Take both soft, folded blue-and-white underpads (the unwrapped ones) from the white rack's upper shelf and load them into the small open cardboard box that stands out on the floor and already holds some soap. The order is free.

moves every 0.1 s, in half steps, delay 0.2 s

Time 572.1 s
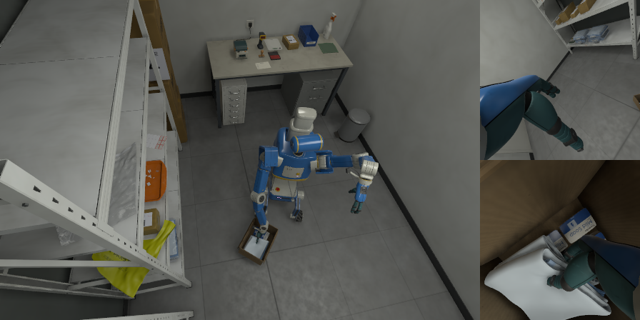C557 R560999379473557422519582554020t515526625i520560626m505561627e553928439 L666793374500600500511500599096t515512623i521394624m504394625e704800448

Rt500487499i501517498m499515497
Rt501491499i501513498m500506497
Rt500497500i500503500m500501500
Rt500501501i500498501m500498501
Rt500503501i500496501
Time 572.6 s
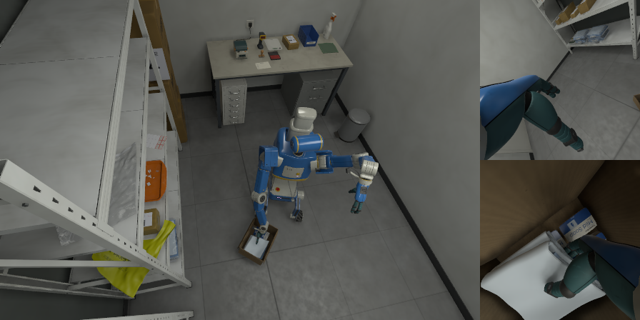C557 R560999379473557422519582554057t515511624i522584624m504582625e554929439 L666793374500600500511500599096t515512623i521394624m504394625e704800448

R500496500i500497500
hold
hold
hold
R502496504504500498500t500494500i500506501m500505500
R504496507508500498500
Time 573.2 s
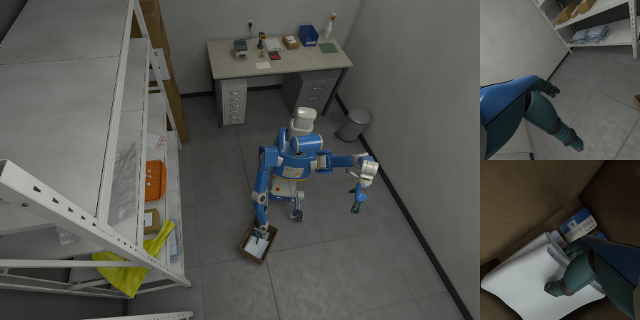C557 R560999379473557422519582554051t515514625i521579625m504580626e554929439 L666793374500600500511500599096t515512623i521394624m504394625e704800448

R506496511511500496500i500505500
R508494514516500496500
R509492516518500495500
R510490518519500494500
R511488519521500493500
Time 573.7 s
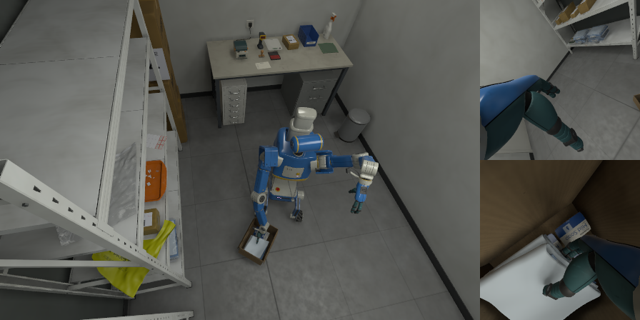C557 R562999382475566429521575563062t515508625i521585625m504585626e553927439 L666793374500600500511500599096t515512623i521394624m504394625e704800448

R512486518521500493500e492490490
R510480515518500492500e487484489
R507470512517500493500e481478486
R505454509515500494500
R502440504513500495500t500494500i500506500m500507500
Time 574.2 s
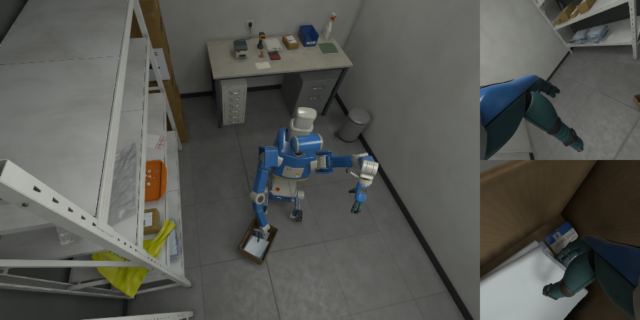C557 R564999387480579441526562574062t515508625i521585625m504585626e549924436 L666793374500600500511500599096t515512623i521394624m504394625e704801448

R500424500510500497500t500483499i500518500m500519500
R499412498t500481498m500520499
R497398499t500485498m500514499e448414472
R496394497i500504499e453410476
R495388496e457410480
